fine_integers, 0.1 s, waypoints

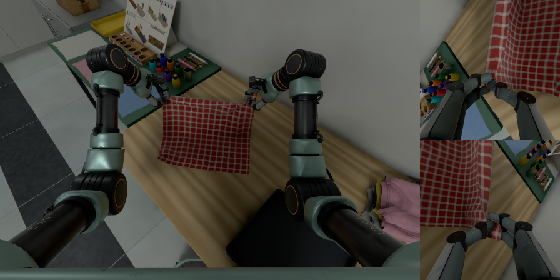R 644 -141 970, 38 39 -84, 91 0 41, 0, tips 0 1 141, 12 6 147, -12 4 145. L 659 160 974, 38 -38 -84, -91 0 -42, 0, tips 0 4 142, 12 -4 145, -12 -5 145. Base. Head 0 54. Camera 127 0 1457, 58 0 -81, 0 -100 0
64381,-14059,96968,20229,22055,8826,0,0,54,14094,1152,587,14678,-1152,363,14533,65902,16026,97437,-20190,22057,-8785,0,0,438,14249,1152,-446,14482,-1151,-512,14484,0,0,0,-14,9482

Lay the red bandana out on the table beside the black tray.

61689,-13667,96499,19850,21997,9300,0,0,1613,13111,1152,-1407,13565,-1152,-1246,13602,64306,16480,96554,-19961,22057,-9000,0,0,-1558,13044,1151,953,13645,-1151,1187,13663,-16,-17,3,-14,9354
